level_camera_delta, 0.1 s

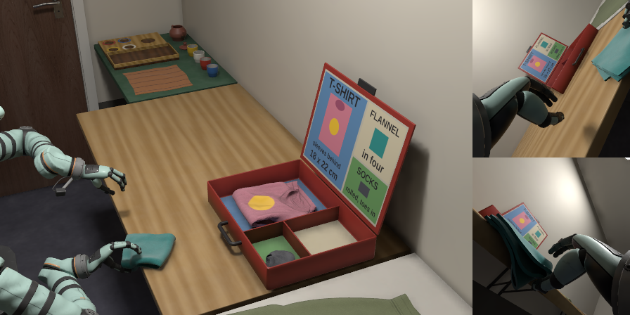R -301 1085 1300, 88 45 13, 44 -89 7, 59, tips 13 2 105, 18 72 105, 3 75 105. L -370 1005 1521, 47 86 19, -88 47 1, 22, tips 13 -22 104, 18 -57 106, 3 -57 105. Base. Camera 1882, -1 51 86, 100 2 0

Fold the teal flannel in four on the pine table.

R499493500500500499491t500504500i500494500m500495500 L500500500500500500501t500501500m500499500 B500500500
